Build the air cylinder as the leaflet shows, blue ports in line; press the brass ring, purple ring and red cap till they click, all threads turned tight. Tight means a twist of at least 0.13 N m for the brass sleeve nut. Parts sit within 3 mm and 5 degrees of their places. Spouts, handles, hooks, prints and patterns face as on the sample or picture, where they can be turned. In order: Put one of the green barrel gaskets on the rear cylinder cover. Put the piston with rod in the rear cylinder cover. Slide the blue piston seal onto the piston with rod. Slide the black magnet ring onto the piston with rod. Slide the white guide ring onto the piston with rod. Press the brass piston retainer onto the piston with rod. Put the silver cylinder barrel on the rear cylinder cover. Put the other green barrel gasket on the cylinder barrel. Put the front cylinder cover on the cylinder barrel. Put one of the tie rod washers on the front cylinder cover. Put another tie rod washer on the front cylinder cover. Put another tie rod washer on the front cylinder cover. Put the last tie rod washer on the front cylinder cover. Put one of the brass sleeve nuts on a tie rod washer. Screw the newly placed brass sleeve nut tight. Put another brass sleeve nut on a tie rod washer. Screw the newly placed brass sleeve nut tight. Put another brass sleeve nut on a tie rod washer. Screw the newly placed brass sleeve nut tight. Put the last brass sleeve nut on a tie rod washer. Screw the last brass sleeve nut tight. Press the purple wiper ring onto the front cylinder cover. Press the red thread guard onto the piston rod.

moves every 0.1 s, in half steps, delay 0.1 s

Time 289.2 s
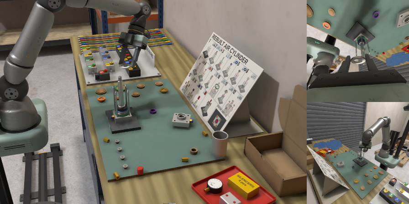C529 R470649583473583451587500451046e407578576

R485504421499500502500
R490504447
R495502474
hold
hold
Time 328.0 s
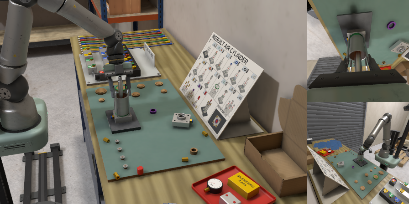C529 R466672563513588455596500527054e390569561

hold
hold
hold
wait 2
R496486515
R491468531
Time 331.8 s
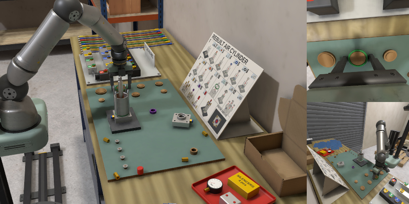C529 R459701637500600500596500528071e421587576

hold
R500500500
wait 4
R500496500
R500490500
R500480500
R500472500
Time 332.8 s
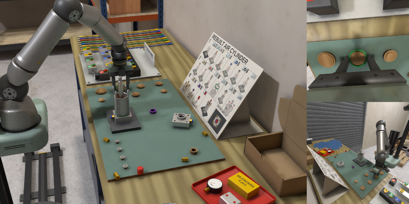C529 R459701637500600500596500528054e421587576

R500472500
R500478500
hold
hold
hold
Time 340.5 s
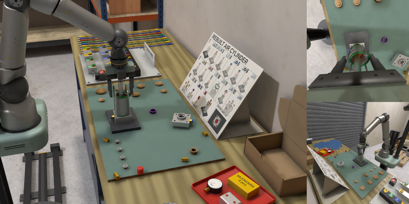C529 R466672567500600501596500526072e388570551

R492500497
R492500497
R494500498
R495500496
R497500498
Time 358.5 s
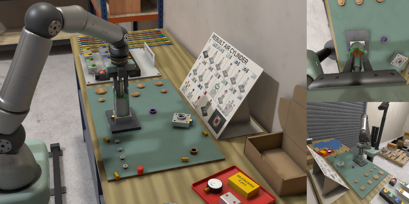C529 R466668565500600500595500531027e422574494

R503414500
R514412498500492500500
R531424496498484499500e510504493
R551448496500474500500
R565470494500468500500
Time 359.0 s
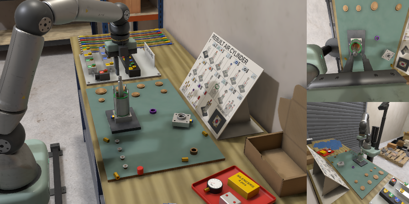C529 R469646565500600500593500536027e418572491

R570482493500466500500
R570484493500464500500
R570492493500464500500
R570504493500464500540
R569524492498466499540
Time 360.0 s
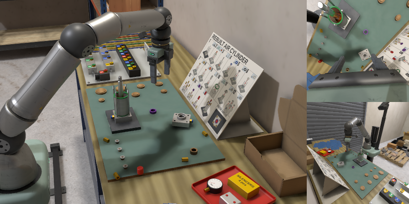C529 R506653561500600500552500585083e447590494

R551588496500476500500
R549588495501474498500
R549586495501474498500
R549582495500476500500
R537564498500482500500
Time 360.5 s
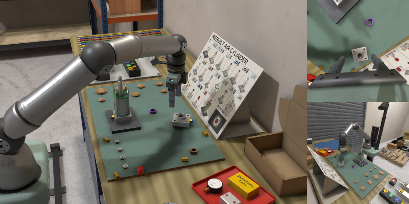C529 R521678560500600500529500596083e459604495

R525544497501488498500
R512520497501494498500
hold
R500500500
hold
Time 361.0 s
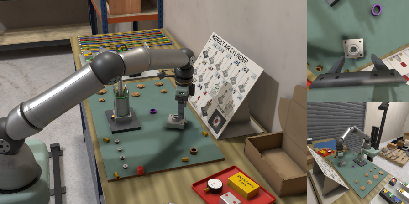C529 R527688559500600500519500598083e464611496

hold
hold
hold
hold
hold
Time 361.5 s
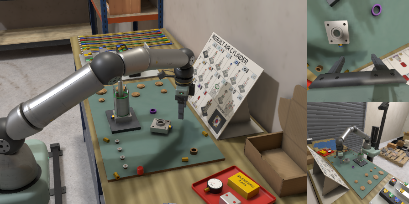C529 R527688559500600500519500598083e464611496

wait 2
R486500495
R470500487498502499500
R453498476498504499500e481462465
R437498470499504502500
R433498466500504500500
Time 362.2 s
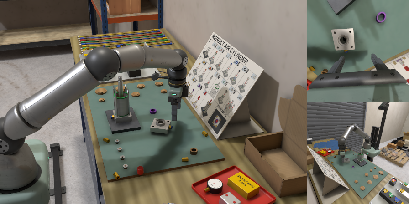C529 R519688555500600500521500598083e461606492

R435498470500504500500
R450500477500504500500
R468500486
R485500493
R495500496
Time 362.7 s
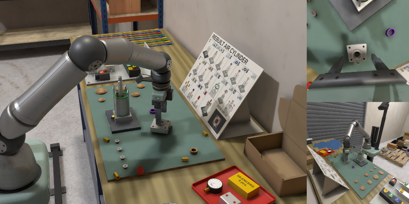C529 R505688549501600500524500597083e453595484

hold
hold
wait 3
R500514500
R502530501
R502536501
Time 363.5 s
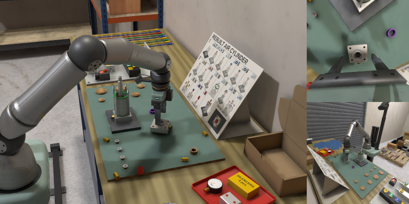C529 R505689549501600499524500597083e453595484

R500534500
R498528499
R500522500
R500510500
hold
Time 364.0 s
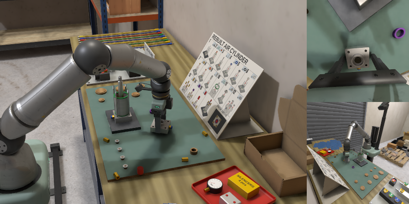C529 R505698549501600499524500597083e456598485

hold
R500500500500502500460
R500500500500502500460
R500500500500500500460
R500500500500500500490
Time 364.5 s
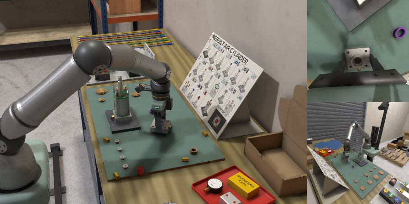C529 R505698549501600499524500597067e456598485

R500500500500500500490
R500500500500500500490
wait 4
R500488500
R500474500
R499452502500504500500
R496434502500510500500
R489418504500520500500
R482408507500532500500
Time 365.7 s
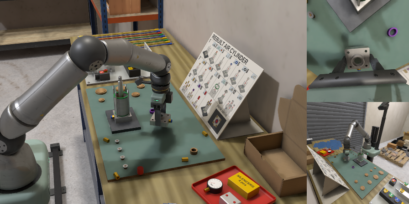C529 R505688549501600500528500596067e452594484

R481404508500536500500
R480404510499538502500
R481408508500538503500
R481414508500536500500
R480430507500536500500
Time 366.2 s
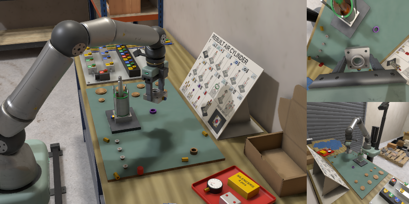C529 R499663551500600500558501581067e440584486

R478448509500536500500
R481462508500536500500
R481470508500538500500
R481476508500538500500
R481480508500538500500
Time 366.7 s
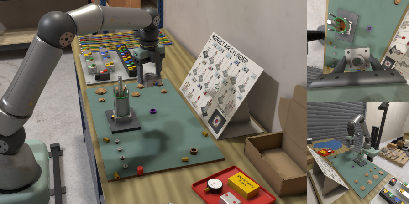C529 R494649553500600500583500556067e432579488

R480484507500538500500
R480486507500536500500
R481488508500536500500
R481492508500538500500
R481492508500538500500
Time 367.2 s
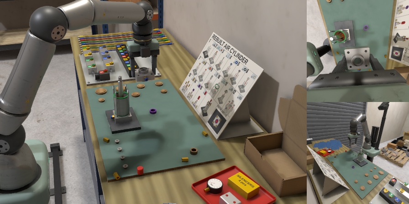C529 R488645556500600500597500522067e427576490

R478492509500536500500
R480496510500536500500
R481496508500538500500
R480498507500538500500
R480498507500538500500
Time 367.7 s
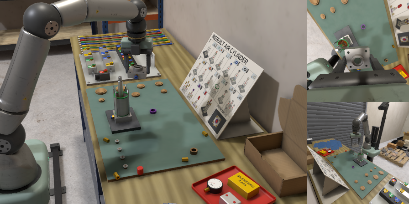C529 R483643558500600500599500486067e422574492

R481498508500538500500
R481498508500536500500
R480500507500536500500
R480500507500538500500
R480500510500538500500
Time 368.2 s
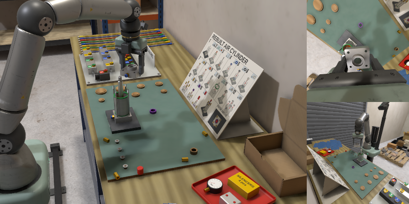C529 R477644560500600500587500451067e418572493

R481500508500538500500
R480500507502536501500
R480500507502536501500
R481500508500538500500
R480500510500538500500
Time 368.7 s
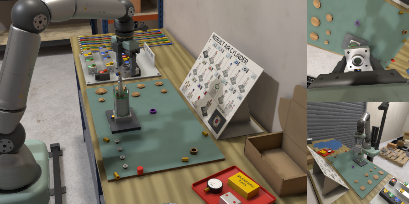C529 R472644562500600501564501423067e414571494

R478500509500538500500
R480500507500536500500
R484498508500532500500
R485498506500528500500
R490500503500516500500
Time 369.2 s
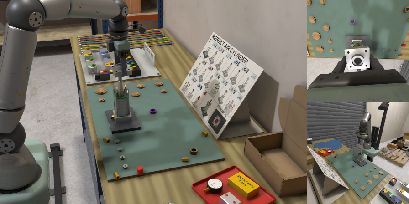C529 R467644565500600501534500406067e411570495

hold
hold
hold
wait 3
R500504500
R502510501
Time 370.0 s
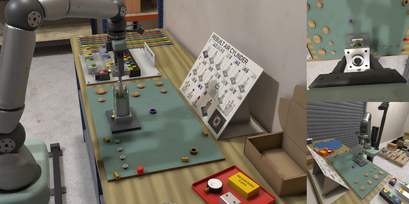C529 R465645565500600501527500404067e410570495

R502520501
R500528500e514504498
R500532500e514504498
R500532500
R499534502
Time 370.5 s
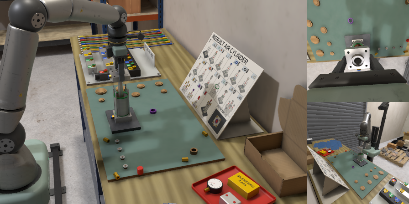C529 R466651565500600500527500404067e413571495

R500536500
R500530500
R498522499
R500510500
R500502500
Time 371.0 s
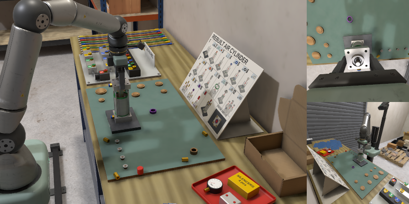C529 R466660566500600501527500404067e415572496

hold
hold
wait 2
R500502500
R500504500
R500506500
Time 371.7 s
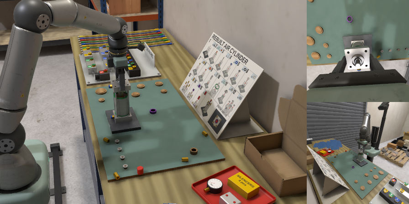C529 R466661566500600500527500404067e415572496

R500508500
R500508500
R500508500
R500508500
R500508500
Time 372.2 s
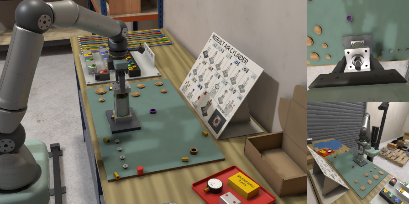C529 R466664566500600501527501404067e416572497

R498508499
R500508497
R501508498
R500508500
R500508500
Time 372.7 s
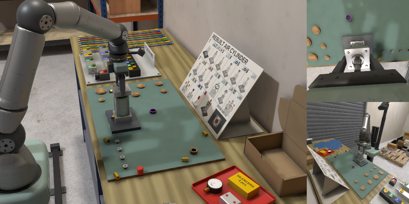C529 R466666565500600501527501404067e417573497

R500508500
R500508500
R500508500
hold
hold
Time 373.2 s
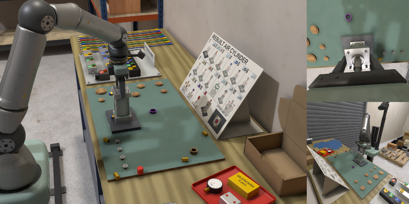C529 R466669565500600500527500404067e418573498

hold
R500500500
R500502500500500500510
hold
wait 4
R500480500
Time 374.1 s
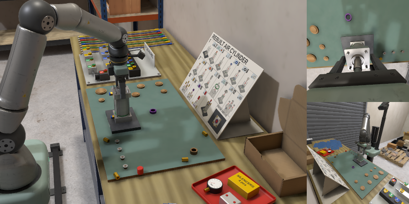C529 R466669565500600500527500404077e418573498

R500458500
R500432500
R497418498
R479438481500496500500
R462474464500492500500
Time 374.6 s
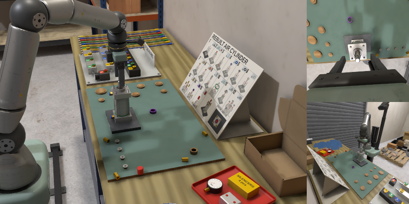C529 R465654565500600501528501404077e413571496

R449512448499490502500
R447540441499488502500
R456558439500488500500
R471566435500488500500
R492572438500488500500
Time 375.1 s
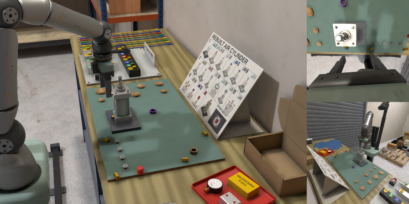C529 R452662550500600501538501407077e398566489

R511574440500488500460
R525576444499490502460
R535576448500492500460
R539574452500490500485
R537568455500492500500
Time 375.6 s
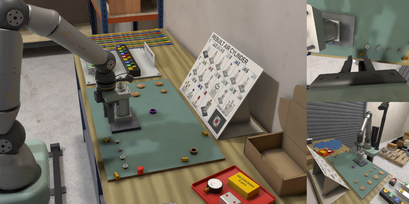C529 R457683534499600501547501412029e402567488

R530554465498494499500
R518536476498496499500
R510516487
hold
hold
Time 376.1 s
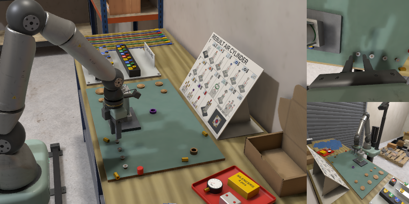C529 R463693527499600500551500414029e414570488

hold
hold
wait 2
R502516501
R502532501
R500532500
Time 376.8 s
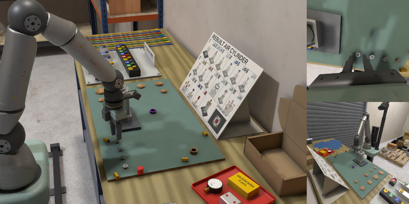C529 R463696527500600500551500414029e415570488

R497524500
R500512500
R502504501
hold
R500500500500498500497
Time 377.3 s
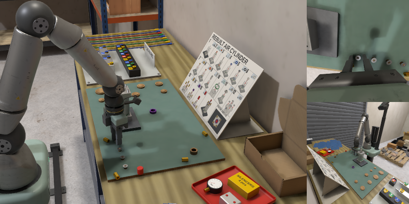C529 R463700527500600500551500414029e419572490

hold
R500500500500500500497
hold
R500500500500500500497
hold
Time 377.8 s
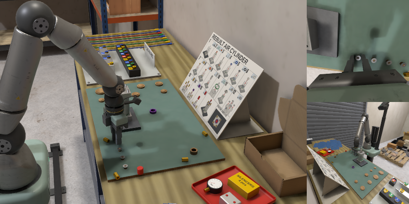C529 R463700527500600500551500414020e419572490

R500500500500500500497
hold
R500500500500500500497
hold
hold
R500500500500500500497
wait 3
R500490500
R500476500
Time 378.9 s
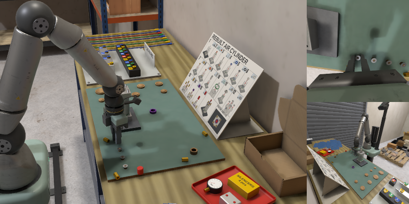C529 R463700527500600500551500414017e419572490

R502460504
R506446509500498500500
R515434524500492500500
R526426538500486500500
R532420547500484500500
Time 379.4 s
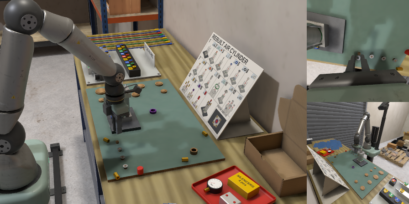C529 R465688530500600500553500415017e411569488

R534418548500482500500
R534418548500482500500
R535418550500482500500
R534418548500484500500
R532418550500484500500
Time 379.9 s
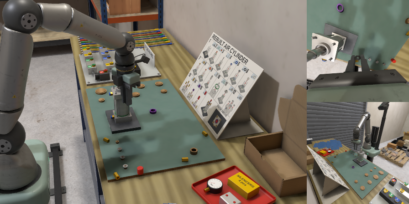C529 R474665543500600500567500426017e411569489

R531420554500482500500e534514511
R525430559500480500500
R503462568500478500500
R478498579500476500500
R459534570500478500500
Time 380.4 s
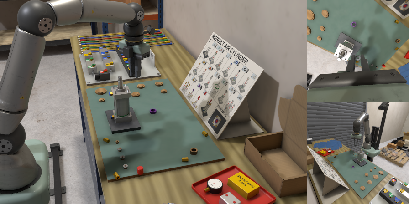C529 R480646559500600500579500439017e420573494

R451556554502484501500
R459552537500490500500
R473536525501494498500
R486516512
R493504502
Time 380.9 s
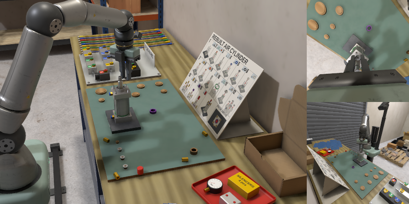C529 R470657573500600500587500451017e422575500

hold
hold
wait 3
R502502501
R502506501
R500510500
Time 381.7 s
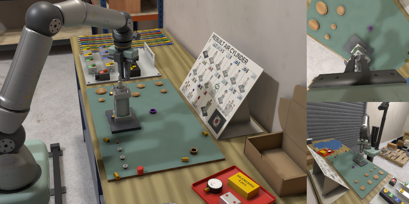C529 R470657573500600500587500451017e422575500

R501510498
R501510498
R500510500
R500510500
R500510500
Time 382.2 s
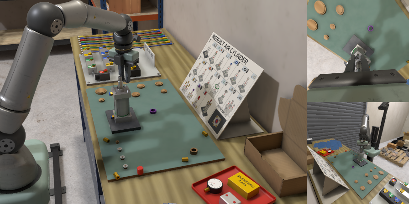C529 R470660573500600500587500451017e423576500

R500510500
R500510500
R503510500
R501508498
R500508500
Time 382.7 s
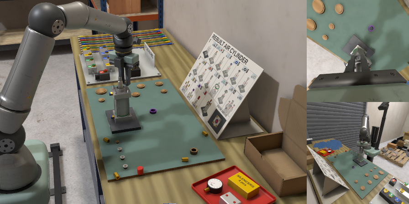C529 R470663573500600500587500451017e423576500

R500510500
R500508500
hold
hold
hold
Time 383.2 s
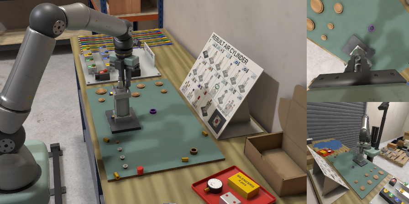C529 R470665573500600500587500451017e424576501

R500500500500500500507
hold
hold
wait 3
R500478500
R500452500
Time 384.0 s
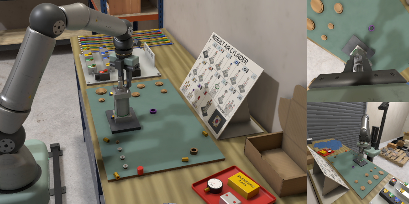C529 R470665573500600500587500451024e424576501

R500424497
R500406493
R498404473
R496420446
R495448421
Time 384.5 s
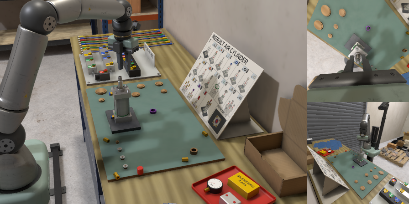C529 R470644570500600500587500451024e417573497

R494474402499500502505
R496494394
R496508394
R495528401
R495550411
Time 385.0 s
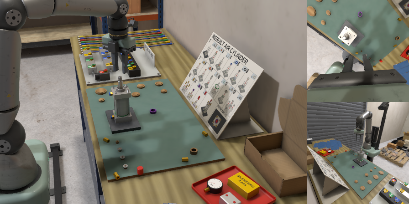C529 R468638544500600500587501451029e399567487

R496572426
R497588445
R499598459
R498600466
R499602469
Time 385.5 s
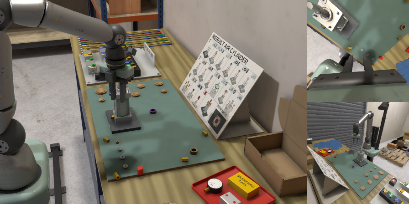C529 R467658525499600500587501451029e394566484

R499602469
R499600469
R497594470
R498576476
R499552484
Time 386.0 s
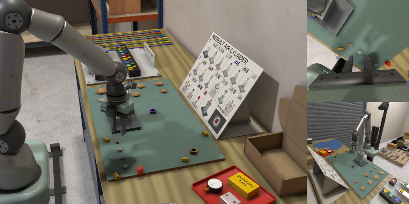C529 R467686517499600500587501451029e407568484

R499524492
R500506497
hold
hold
hold
hold
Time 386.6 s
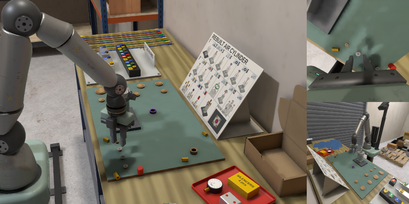C529 R467693514499600500587500451029e412569484

hold
R502516501
R502532501e532510497
R502532501
R500522500
R500512500
